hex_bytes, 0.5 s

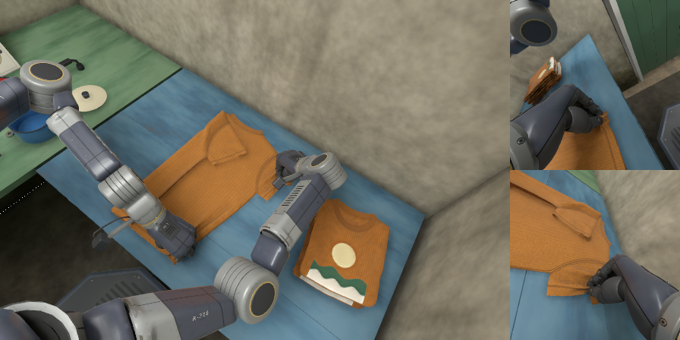R 158 734 441, -1 100 1, -39 -2 92, 0, tips 16 39 125, 22 50 126, 3 48 126, -13 47 122, -28 49 109. L -113 735 203, 2 100 -1, -86 3 52, 0, tips 16 -39 125, 22 -52 126, 3 -48 125, -13 -47 121, -28 -49 109. Base. Camera 1531, 9 84 53, 99 -11 0

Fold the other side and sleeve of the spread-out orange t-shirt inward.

8278436E481E7F97E3FFF8008008008008008008008008008008008008008008007FE8227838288027E7FFF800800800800800800800800800800800800800800800800800800
